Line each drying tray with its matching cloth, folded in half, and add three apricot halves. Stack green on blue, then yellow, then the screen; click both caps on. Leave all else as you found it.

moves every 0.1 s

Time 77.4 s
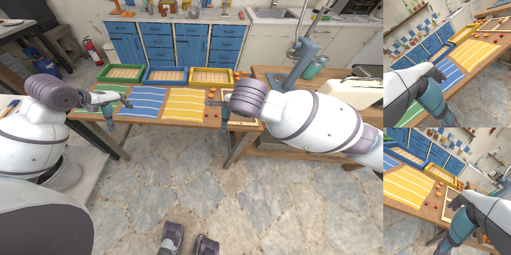C555 R540615341500600500527500596119t521486652i530630654m506630655e638579269 L419616348500600500473500404119t521513652i530370654m506370654e358619240 E515554

hold
B504500501
B513502505
B527504511
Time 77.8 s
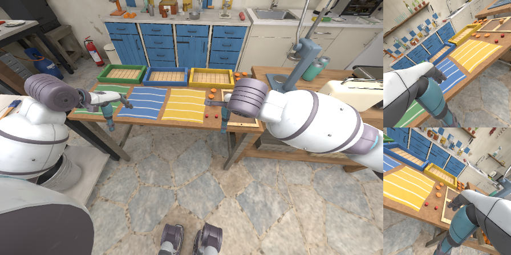C555 R540615342500600500527500596119t521486652i530630654m506630655e638579269 L419615348500600501473501404119t521514652i530370654m506370654e358620241 E515554

B541506516
B553507521
B562508524
B567509526
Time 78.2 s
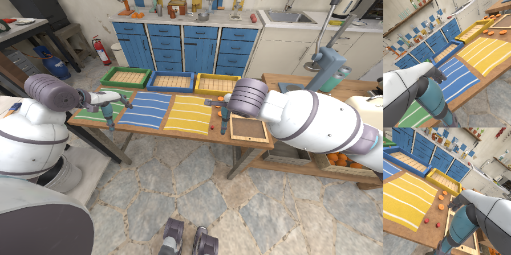C555 R540615341500600500527500596119t521486652i530630654m506630655e638579265 L419616348500600501473501404119t521514652i530370654m506370654e357620238 E515554

B568509526
B565509525
B560508524
B551507520
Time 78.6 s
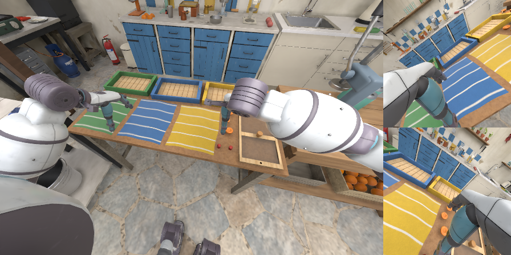C555 R540615341500600499527501596119t521486652i530630654m506630655e638579265 L419616347500600500473500404119t521514652i530370654m506370654e357619238 E515555

B541506516
B527504511
B513502506
hold
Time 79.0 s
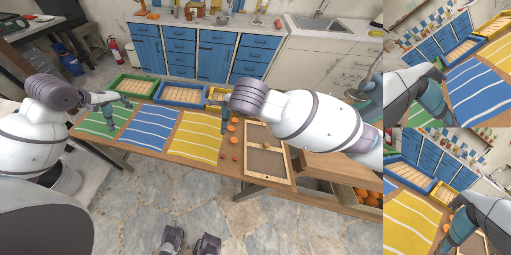C555 R540615341500600499527501596119t521486652i530630654m506630655e638579268 L419616347500600500473500404119t521514652i530370654m506370654e358619239 E515555

hold
hold
hold
hold
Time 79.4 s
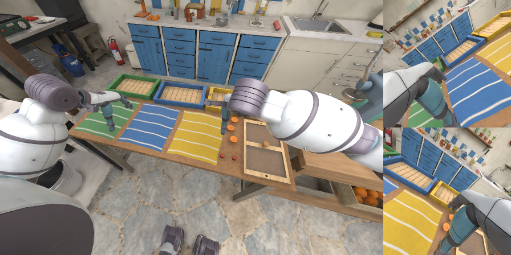C555 R540615341500600500527500596119t521486652i530630654m506630655e638579269 L419616348500600500473500404119t521514652i530370654m506370654e358620240 E515554

hold
hold
hold
hold
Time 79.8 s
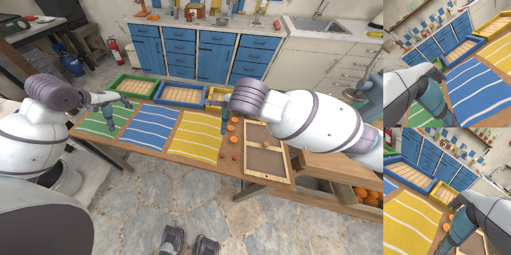C555 R540615341500600500527500596119t521486652i530630654m506630655e638579270 L419616348500600500473500404119t521514652i530370654m506370654e358620241 E515554

hold
Rt500502501i500498501m500497500 L502501500t500498501i500502501m500503500
R500501500t500506501i500494501m500494500 L505501500t500494501i500506501m500506500
R499503499t500509501i500491501m500491500 L511502500t500491501i500509501m500509500
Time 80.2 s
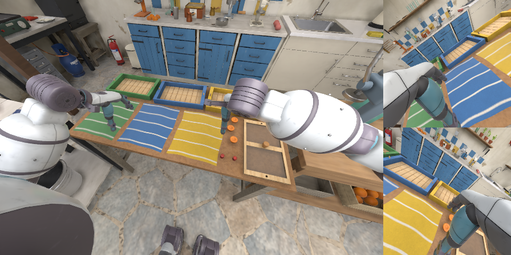C555 R540615341500600500527500596114t522491653i530624655m506626654e638579270 L420616348500600500473500404113t522509653i530376655m506374654e358620241 E515554

R499505499t500510501i500491500m500490500 L519504501t500490501i500509500m500510500
R499507498t500510500i500491500m500489500 L527506501t500490500i500509500m500511500
R499508498t500510500i500490500m500489500 L532507502t500490500i500510500m500511500
R499508497t500510500i500490500m500489500 L534508502t500490500i500510500m500511500
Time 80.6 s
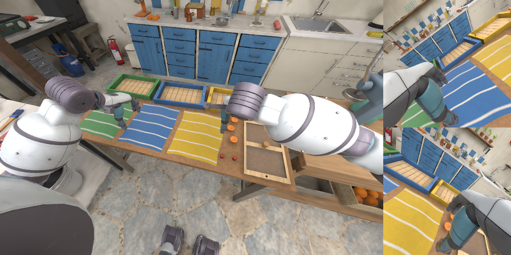C555 R539618340500600500527500596087t522504653i530611655m506612654e638581269 L431619348500600500473500404087t522496653i530389655m506389654e359620246 E515554

R498508498t500510500i500490500m500490500 L534508501t500490500i500510500m500510500
R498508498t500511500i500490500m500490500 L534507501t500489500i500510500m500510500
R498509498t500510500i500489500m500490500 L535507501t500490500i500511500m500511500
R499508498t500509500i500489500m500489500 L535508502t500491500i500511500m500511500
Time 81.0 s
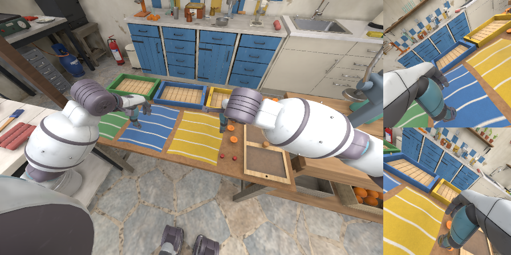C555 R539621339500600500527500596061t522517653i530598655m506598655e637583268 L445622349500600500473500404060t522483653i530402655m506402655e364623254 E515554

R499509498t500509500i500495500m500495500 L535508501t500491500i500505500m500505500e521514519
R499508498t500502500i500495500m500495500 L534508501t500498500i500505500m500505500
R498508497t500502500 L534508501t500498500
R498508498m500499500 L534508502m500501500
